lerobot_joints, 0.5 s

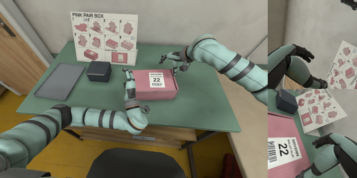R joints 59 50 -46 100 83 -72 35, 547 -116 1000, 5 5 -100, 76 65 7, 81, tips 12 -8 104, 18 88 104, 3 89 106. L joints 45 23 -78 109 -13 -143 125, 452 82 1015, 84 47 -26, -33 8 -94, 60, tips 13 -3 105, 18 -76 105, 3 -76 105. Torso joints 289. Base. Head 6 50. Camera 111 8 1408, 58 6 -81, 10 -100 -1
{"right_j1.pos": 58.8, "right_j2.pos": 49.5, "right_j3.pos": -46.1, "right_j4.pos": 99.9, "right_j5.pos": 82.7, "right_j6.pos": -71.9, "right_j7.pos": 35.3, "right_grip.pos": 100, "right_thumb_x.pos": 11.9, "right_thumb_y.pos": -8.0, "right_thumb_z.pos": 103.8, "right_index_x.pos": 17.8, "right_index_y.pos": 88.4, "right_index_z.pos": 104.4, "right_middle_x.pos": 3.0, "right_middle_y.pos": 89.0, "right_middle_z.pos": 105.6, "left_j1.pos": 45.1, "left_j2.pos": 23.3, "left_j3.pos": -78.4, "left_j4.pos": 108.7, "left_j5.pos": -13.4, "left_j6.pos": -143.2, "left_j7.pos": 124.7, "left_grip.pos": 75, "left_thumb_x.pos": 12.6, "left_thumb_y.pos": -2.9, "left_thumb_z.pos": 104.6, "left_index_x.pos": 17.9, "left_index_y.pos": -75.6, "left_index_z.pos": 105.1, "left_middle_x.pos": 3.0, "left_middle_y.pos": -75.8, "left_middle_z.pos": 104.9, "t1.pos": 289.4, "forward.pos": 0.0, "left.pos": 0.0, "turn_left.pos": 0.0, "pan.pos": 5.7, "tilt.pos": 49.6}

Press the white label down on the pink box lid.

{"right_j1.pos": 55.8, "right_j2.pos": 62.7, "right_j3.pos": -37.4, "right_j4.pos": 92.4, "right_j5.pos": 109.3, "right_j6.pos": -73.6, "right_j7.pos": 3.9, "right_grip.pos": 100, "right_thumb_x.pos": 12.6, "right_thumb_y.pos": -9.5, "right_thumb_z.pos": 103.3, "right_index_x.pos": 18.5, "right_index_y.pos": 88.4, "right_index_z.pos": 104.5, "right_middle_x.pos": 3.0, "right_middle_y.pos": 89.8, "right_middle_z.pos": 105.7, "left_j1.pos": 45.1, "left_j2.pos": 23.4, "left_j3.pos": -78.4, "left_j4.pos": 108.6, "left_j5.pos": -13.4, "left_j6.pos": -143.1, "left_j7.pos": 124.8, "left_grip.pos": 75, "left_thumb_x.pos": 12.6, "left_thumb_y.pos": -2.9, "left_thumb_z.pos": 104.6, "left_index_x.pos": 17.8, "left_index_y.pos": -75.8, "left_index_z.pos": 105.0, "left_middle_x.pos": 3.1, "left_middle_y.pos": -76.0, "left_middle_z.pos": 104.9, "t1.pos": 289.4, "forward.pos": 0.0, "left.pos": 0.1, "turn_left.pos": 0.0, "pan.pos": 5.6, "tilt.pos": 49.6}
